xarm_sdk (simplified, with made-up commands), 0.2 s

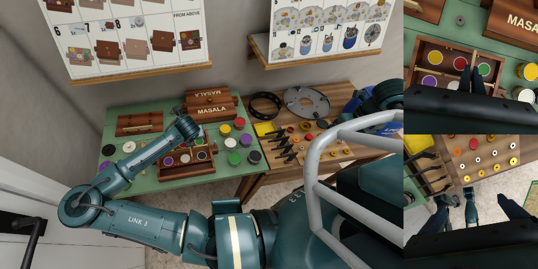R 320 -201 154, 0 0 -100, 0 -100 0, 110. L 420 313 75, 43 6 -90, 15 -99 0, 5. Base. Camera 33 263 686, 54 -1 -84, -6 -100 -3
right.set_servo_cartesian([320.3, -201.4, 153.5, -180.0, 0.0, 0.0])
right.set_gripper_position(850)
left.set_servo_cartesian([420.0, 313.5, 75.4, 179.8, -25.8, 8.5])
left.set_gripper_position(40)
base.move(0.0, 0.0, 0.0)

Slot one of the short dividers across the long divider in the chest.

right.set_servo_cartesian([320.2, -201.1, 153.5, -180.0, 0.0, 0.0])
left.set_servo_cartesian([419.0, 304.5, 65.4, 179.8, -25.8, 6.5])
left.set_gripper_position(1)
